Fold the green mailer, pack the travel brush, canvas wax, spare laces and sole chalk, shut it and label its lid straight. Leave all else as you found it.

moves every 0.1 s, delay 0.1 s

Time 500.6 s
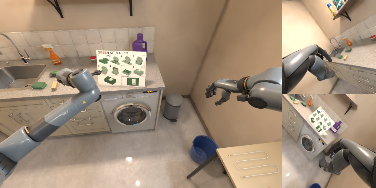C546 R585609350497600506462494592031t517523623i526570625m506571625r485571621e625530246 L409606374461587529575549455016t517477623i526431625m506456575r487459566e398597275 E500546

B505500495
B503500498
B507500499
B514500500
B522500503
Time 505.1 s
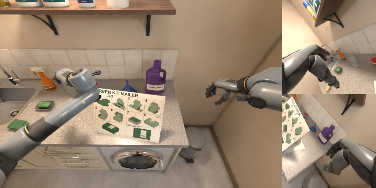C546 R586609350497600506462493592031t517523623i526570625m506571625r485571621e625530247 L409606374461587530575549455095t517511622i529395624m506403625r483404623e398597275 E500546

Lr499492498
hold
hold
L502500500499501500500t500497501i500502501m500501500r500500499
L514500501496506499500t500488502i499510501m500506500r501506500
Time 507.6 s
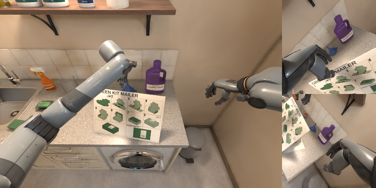C546 R586609350498600506462493592031t517523623i526570625m506571625r485571621e625530246 L479612381496598482489481402031t517477624i526430625m506430625r485429621e425589301 E500546

L507501500
hold
hold
hold
hold
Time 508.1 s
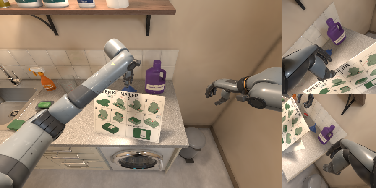C546 R586609350497600506462493592031t517523623i526570625m506571625r485571621e625530247 L482612381496598479483479404031t517477624i526430625m506430625r485429621e426589301 E500546

hold
L500499500
hold
hold
hold
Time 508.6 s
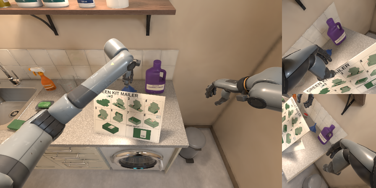C546 R585609350497600506462493592031t517523623i526570625m506571625r485571621e625530246 L482612381496598479484479404031t517477624i526430625m506430625r485429621e425589301 E500546

L500514496
L500527492
L499531491
L498527492t500497500i500503500m500503500r500503500
L498524493t500495500i500505500m500505500r500505500
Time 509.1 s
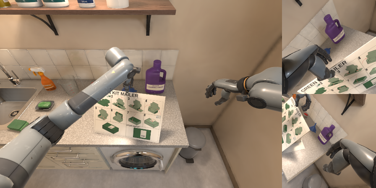C546 R585609350497600506462493592031t517523623i526570625m506571625r485571621e625530246 L482622378496598479484479404031t517477624i526430625m506430625r485429621e424595297 E500546

L499521495i499505500m500505500e495506494
L500512497t500496500i500505500m500505500r500505500
Lt500501500i500501500m500501500
L500500500t500492498i500505498m500502499
Lt500499500i500503500m500502500r500502500
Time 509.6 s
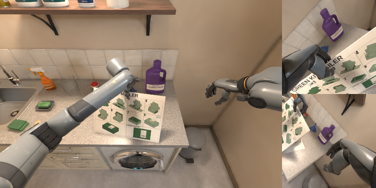C546 R586609350497600506462493592031t517523623i526570625m506571625r485571621e625530246 L482629376496598479484479404020t517473623i525436625m506436625r486436621e422596295 E500546

Lt500497500i500504500m500505500r500505500
Lt500499501
Lt500497500i500504500m500505500r500505500
Lt500496500i500504500m500505500r500505500
Lt500496500i500504500m500505500r500505500
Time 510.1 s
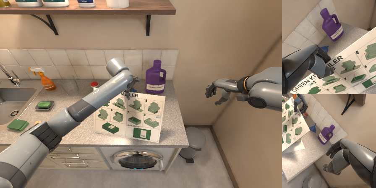C546 R586609350497600506462493592031t517523623i526570625m506571625r485571621e625530246 L482629376496598479484479404009t517468623i525441625m506441625r486441621e422596295 E500546

Lt500496500i500505500m500505500r500500499
Lt500496500i500505500m500505500r500498500
Lt500496500i500505500m500501500
Lt500499499i500501499m500501499r500499500
Lt501487495i499507496m500505497r500502499
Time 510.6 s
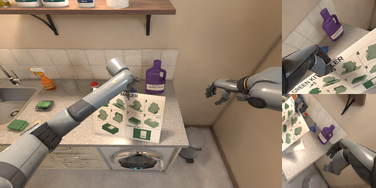C546 R585609350497600506462493592031t517523623i526570625m506571625r485571621e625530246 L482629376496598479484479404001t517464624i524446625m506446625r486442621e422596295 E500546

Lt503475489i499514493m500509496r500504499
Lt504468484i498519491m500511494r500504499
Lr500503499
Lt505471485m500511494r500503499
hold
hold
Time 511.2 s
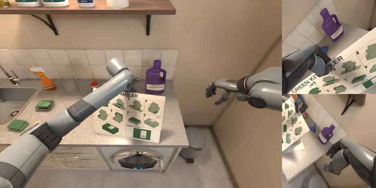C546 R586609350497600506462493592031t517523623i526570625m506571625r485571621e625530246 L482629376496598479483479404000t517460622i524447624m506447625r487445620e422596295 E500546

Lr500503499
hold
L500498500
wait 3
L499495491503500499500
L497490481507500499500
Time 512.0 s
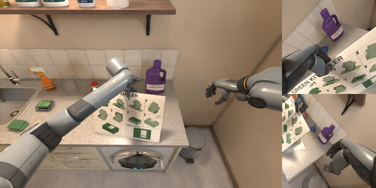C546 R585609350497600506462494592031t517523623i526570625m506571625r485571621e625530246 L482628375497598481483481403000t517460622i524447624m506447625r487445620e421597293 E500546

L495488475510500498500
L494488472511499498500
L494488471511499498500
L495489473511500498500
L496490477509500499500
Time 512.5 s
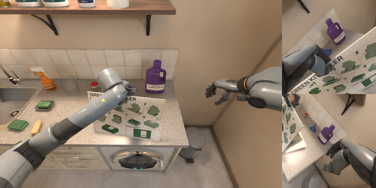C546 R586609350497600506462493592031t517523623i526570625m506571625r485571621e625530247 L479622362500600502483502401000t517460622i524447624m506447624r487445620e410603280 E500546

L497490482506500499500
L499487490503500499500
L500483497
L500480500
L500479500
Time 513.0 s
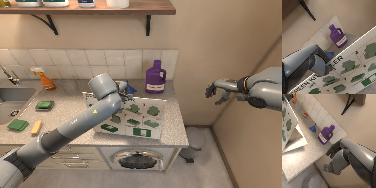C546 R586609350497600506462493592031t517523623i526570625m506571625r485571621e625530246 L478615357502600508484508402000t517460622i524447624m506447624r487446620e407603277 E500546

L500477500
L500477500
L500486499
hold
hold
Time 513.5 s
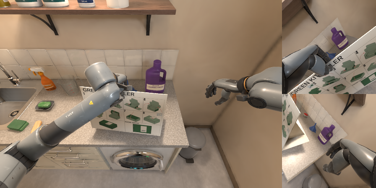C546 R585609350497600506462493592031t517523623i526570625m506571625r485571621e625530246 L478607357502600507484508402000t517460622i524447624m506447624r487446620e408601281 E500546

hold
Lt506472486r500503499
hold
hold
hold
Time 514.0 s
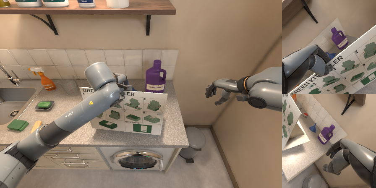C546 R586609350497600506462493592031t517523623i526570625m506571625r485571621e625530246 L478607357502600507484508402000t517460622i524447624m506447624r487447620e408601281 E500546

B497500501
B488500503
B475500507
L500497495 B462500511
B452499515
